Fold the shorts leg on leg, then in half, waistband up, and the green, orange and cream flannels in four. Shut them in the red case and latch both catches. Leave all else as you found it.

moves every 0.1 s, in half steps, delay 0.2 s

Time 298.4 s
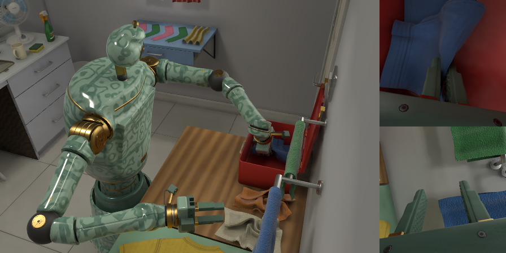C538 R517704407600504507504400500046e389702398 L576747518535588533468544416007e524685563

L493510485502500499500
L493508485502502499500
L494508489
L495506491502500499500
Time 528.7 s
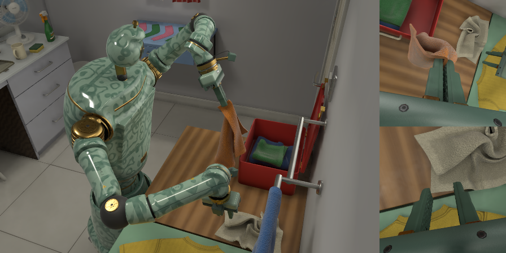C538 R521734428516597519592492462030e442692402 L523666493539588473469485406003e507630579

L494496513511530494500
L494498513511530494500
L496498512510530492500
L496496512510530492500
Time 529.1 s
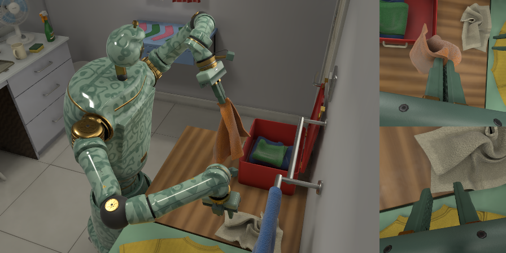C538 R521734428516597519592492462030e442692402 L522666496537588471447495415003e508630583

L494496513510530492500
L496496512510528492500
L495498510508528493500
L495498510509528495500
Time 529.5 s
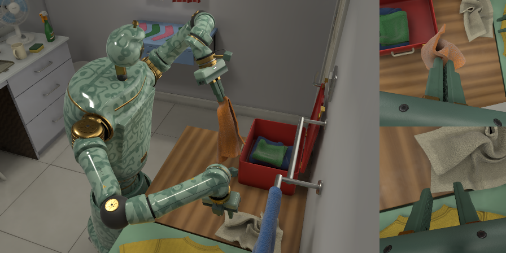C538 R521734428516597519592492462030e442692402 L521666498535588470429504430003e508630586

L495498510511528494500
L495496510510528492500
L495498510508526493500
L495498510509524495500
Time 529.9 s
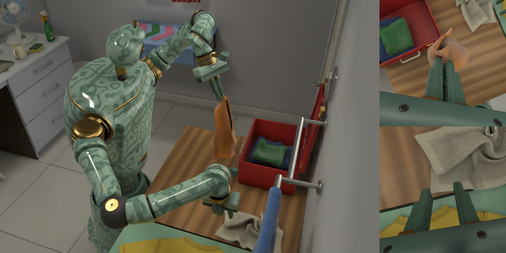C538 R521734428516597519592492462030e442692402 L521665500533589469416513448003e508630589

L497498509507524496500
L497498505505514496500
hold
hold
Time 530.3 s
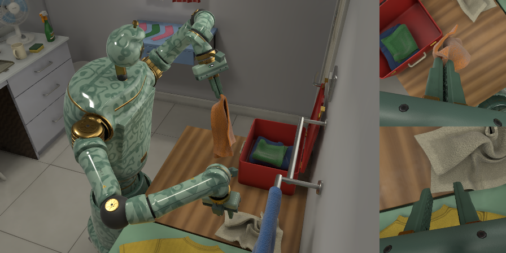C538 R521734428516597519592492462030e442692402 L520665502531590468408520466003e508630591

hold
hold
L497498505503512497500
L496498508506522494500
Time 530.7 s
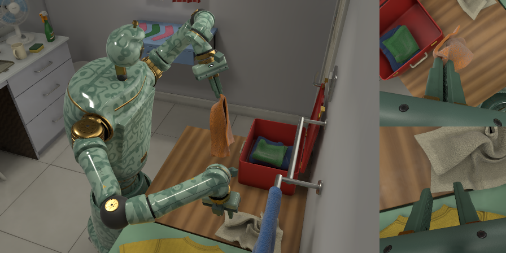C538 R521734428516597519592492462030e442692402 L520665502531590469408521468003e508630591

L496498508507524496500
L496498508507522496500
L496498506507522496500
L496498506507522496500
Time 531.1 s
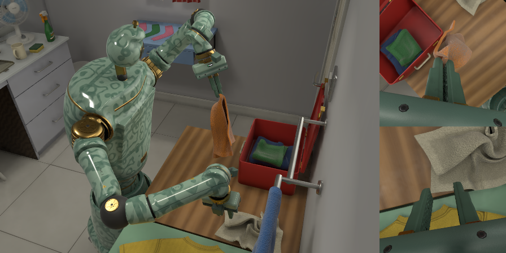C538 R521734428516597519592492462030e442692402 L519665504530590468405525480003e508630592

L497498505507520496500
L497498505506518494500
L497498505506518494500
L497498505505518496500
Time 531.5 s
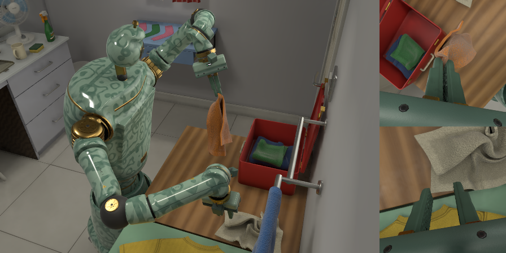C538 R521734428516597519592492462030e442692402 L519665505528591469404528497003e508630593

L499498503505518496500
L499498503505516496500
L499500503505514496500
L499500503505512496500
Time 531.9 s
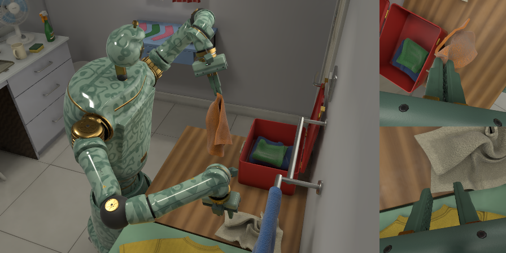C538 R521734428516597519592492462030e442692402 L519665506527591469406532512003e508630594

L498498501504508499500
hold
hold
hold
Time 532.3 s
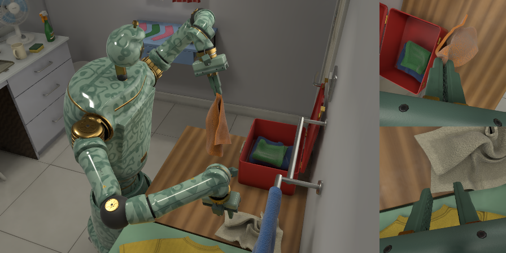C538 R521734428516597519592492462030e442692402 L519665506526592470408533521003e508630593

hold
hold
hold
hold
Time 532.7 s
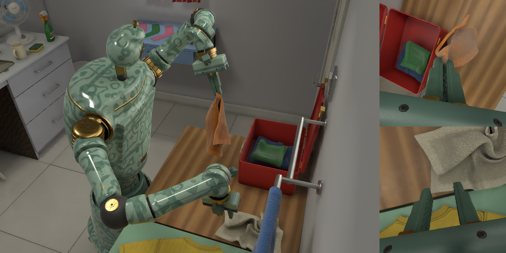C538 R521734428516597519592492462030e442692402 L519664506526592470408533522003e507630593

hold
hold
hold
hold
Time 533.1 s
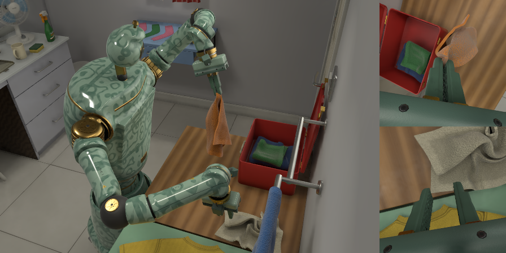C538 R521734428516597519592492462030e442692402 L519664506526592470408533522003e507630593

hold
hold
hold
hold
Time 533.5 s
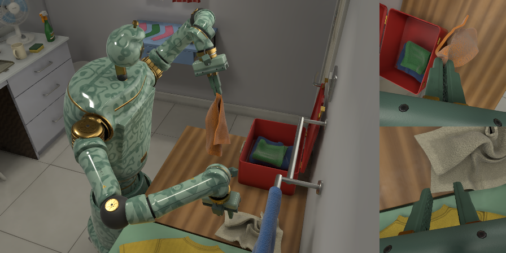C538 R521734428516597519592492462030e442692402 L519664506526592470408533521003e507630593

hold
hold
hold
hold
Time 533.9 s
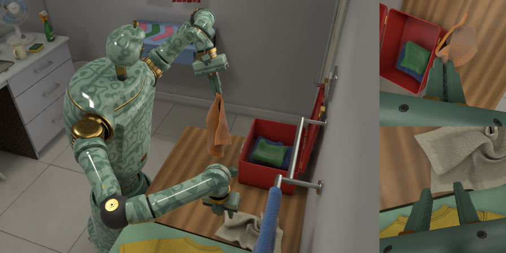C538 R521734428516597519592492462030e442692402 L519664506526592470408533521003e507630593

hold
hold
R498498501502500499500
R496490506506500498500
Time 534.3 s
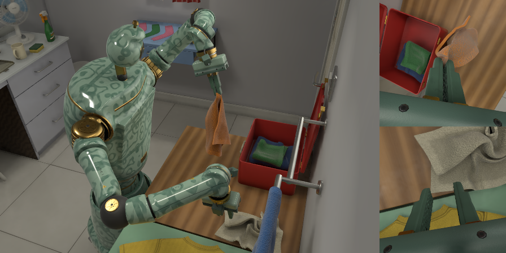C538 R521734428516597519592492462030e442692402 L519664506526592470408533521003e507630593

R490478514511502496503
R485462526517502494500
R480450536519502494500
R477442545521502493500
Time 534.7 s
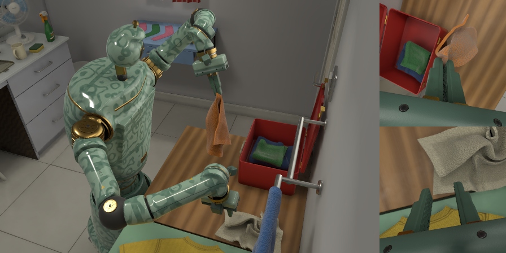C538 R520732430518596523592492461033e440693401 L519665506526592470408533522003e508630593

R475436552523502494500
R476434554525502494500e491506497
R478436556525502494503e491512499
R482446554523502494500
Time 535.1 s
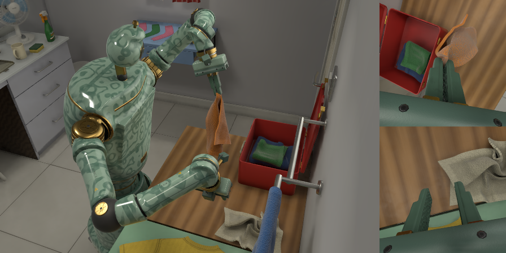C538 R515719439523590538591494458033e436692399 L519664506526592470408533522003e508630593

R486456553523502492500
R490466552523502492500
R496472552520502491500
R500474559520502491500
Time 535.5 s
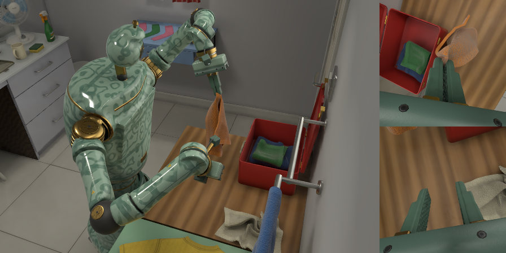C538 R511707451529580553590497456036e435695399 L519664506526592470408533521003e507630593

R500476563522502491500
R502480563522502491500
R504480562520502491500
R504482556518502492500
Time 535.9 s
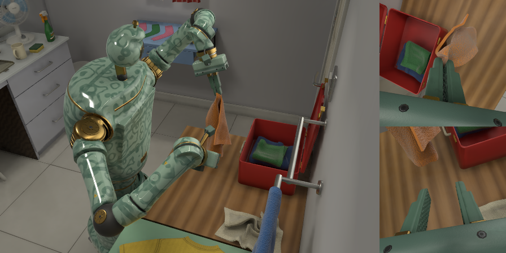C538 R511702464535568564589498454036e436700401 L519664506526592470408533521003e508630593

R503486547518502492500
R503490535516502492500
R501494523513502494500
hold
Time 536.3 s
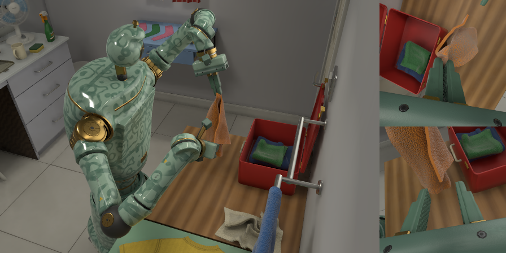C538 R512698477540556573588499452036e439707404 L519664506526592470408533521003e507630593

R499498503504500499500
R500498500502500499500
hold
hold
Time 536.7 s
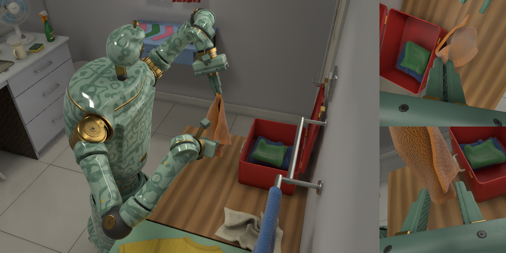C538 R512697479542550576587500451036e439710405 L519664506526592470408533521003e507630593

R502502506
R504506511500500500497
R509510516
R513514521500500500497
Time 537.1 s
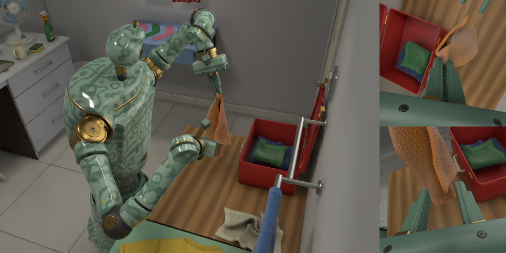C538 R513697480542550576587500451036e439710406 L519664506526592470408533521003e507630593

R514514523
R513514521
R510510518
R506506513
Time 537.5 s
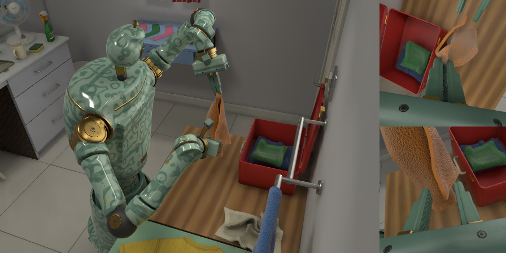C538 R516700484542550576587500451032e442712408 L519664506526592470408533521003e507630593

hold
R501500502500500500497
hold
hold
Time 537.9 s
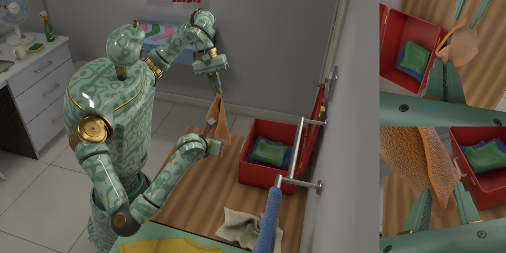C538 R517702487542550576587500451032e444713410 L519664506526592470408533522003e507630593

hold
hold
R498500501500500500490
hold
hold
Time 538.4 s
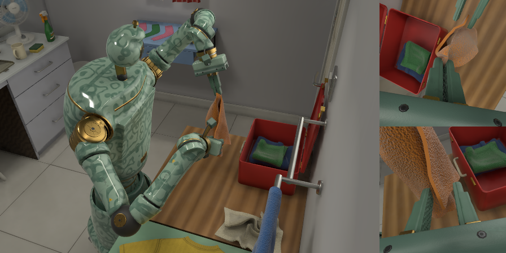C538 R518702487542550576587500451029e444713410 L519664506526592470408533521003e507630593

hold
R498498501500500500490
hold
hold
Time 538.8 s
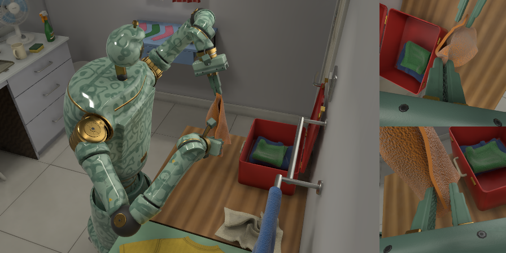C538 R517702487542550576587501451008e444713410 L519664506526592470408533521003e507630593

hold
R500498500499500498497
hold
R498500501500500500504
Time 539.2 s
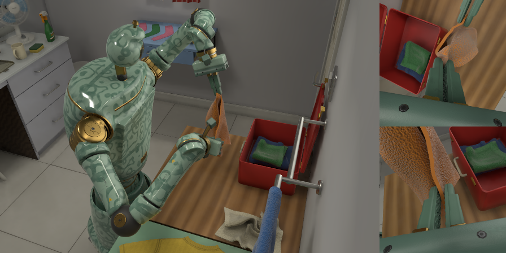C538 R517702487542550576587500451004e444713410 L519664506526592470408533521003e507630593

R498500501
R500500500500500500495
R500498500
hold
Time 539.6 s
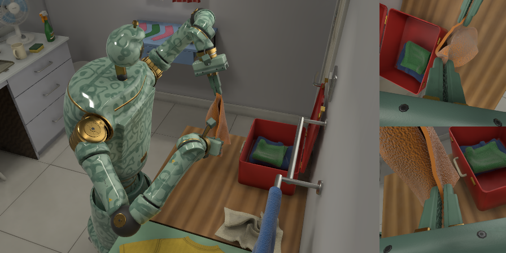C538 R517702487542550576587500451004e444713410 L519664506526592470408533521003e507630593

hold
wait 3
R494498494491500503500 L499502503501502502500
R488494483482498508500 L499506503501504504500
R482488470478498509500 L499510504503504503500
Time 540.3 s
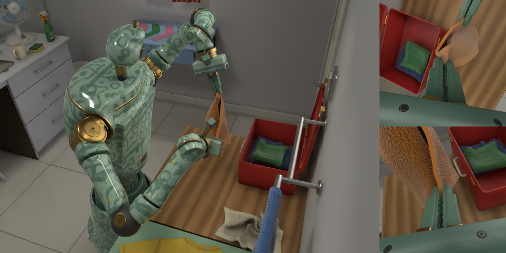C538 R518702487542550576587500451003e444713410 L519664506526592470408533521003e507630593

R477486461474498511500 L499514504505504503500
R471486457470498512500 L497518505506506504500
R470484455468498513500 L497520505504506507500
R474482458471498514500 L497520505504504507500
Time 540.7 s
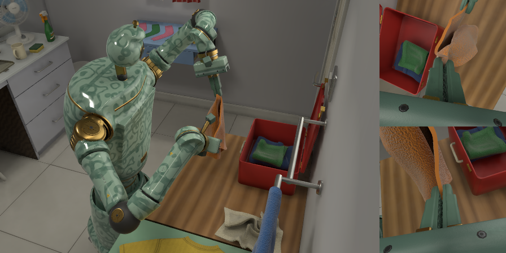C538 R514700481538564567588498452003e445703406 L519667506523593471408530525003e508631593

R475482464472498511500 L497520503504504505500
R476484472473496509500 L494522502504506505500
R478484478473496509500 L494522500504506507500
R480482479475498508500 L496524499504504507500
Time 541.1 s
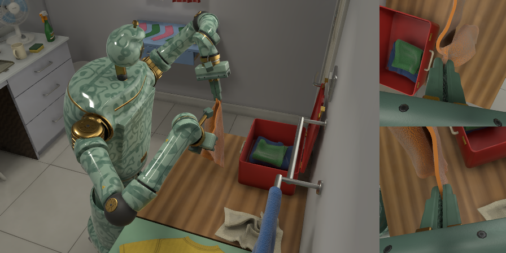C538 R508697472530581551589496454003e445689403 L519672507517595474408525529003e510633593

R481482481475496508500 L494526500504504507500
R479482482475496506500 L491526499504504507500
R480482485475496506500 L493526498504504505500
R483484487477496508500 L493522498504504505500
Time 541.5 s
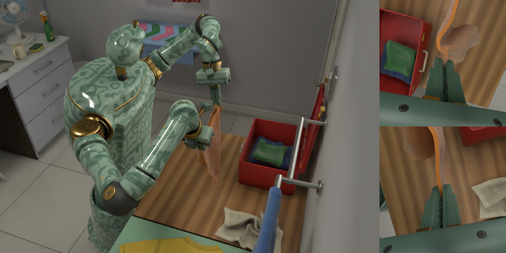C538 R504693467523591535590493458003e446678403 L518677507512597477408519533003e512636592

R486486490479498507500 L495518497502504506500
R489490493482498504500 L495514497502502506500
R492494494484498503500 L496508499503502503500
L498504501
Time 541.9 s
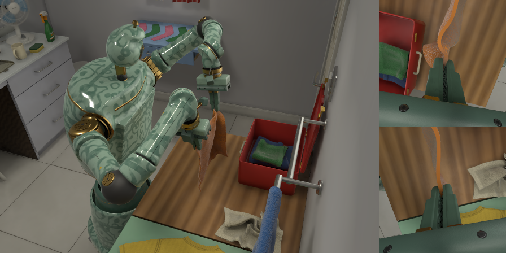C538 R500690463518597519592491461003e447669405 L516683506507597479408514536003e514638590

hold
hold
hold
R498498501
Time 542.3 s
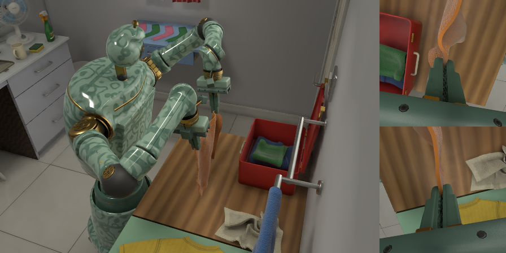C538 R499689463516598512592490463003e448665406 L516684506505598480408512537003e515639589

hold
hold
hold
hold
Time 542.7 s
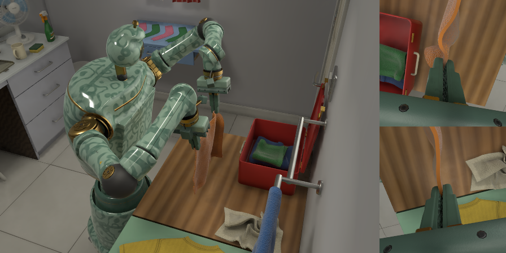C538 R499689463516598512592490463003e448665406 L516684506505598480408512537003e515639589

hold
hold
hold
hold
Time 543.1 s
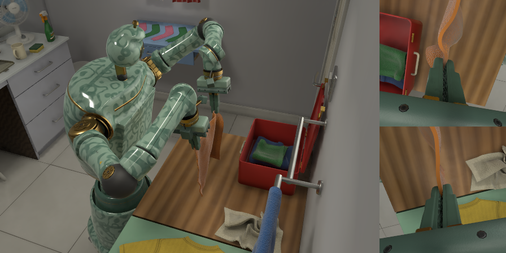C538 R499689463516598512592490463003e448665406 L516684506505598480408512537003e515639589

hold
hold
hold
hold
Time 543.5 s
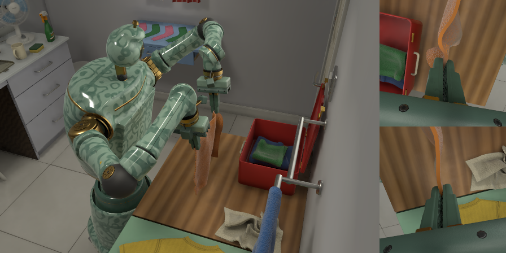C538 R499689463516598512592490463003e448665406 L516684506505598480408512537003e515639589

hold
hold
hold
hold
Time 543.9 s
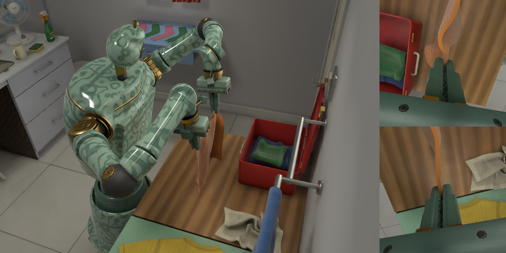C538 R499689463516598512592490463003e448665406 L516684506505598480408512537003e515639589

hold
hold
hold
hold
